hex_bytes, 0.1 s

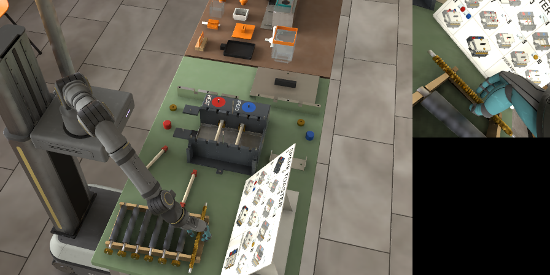R -70 1425 776, -1 100 0, 98 1 -20, 25, tips 13 20 105, 18 59 105, 3 58 106. Base. Camera 1458, -2 77 64, 100 3 0

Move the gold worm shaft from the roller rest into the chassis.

800800800800800800CA480082E8007FA7E08008007D9800800800800
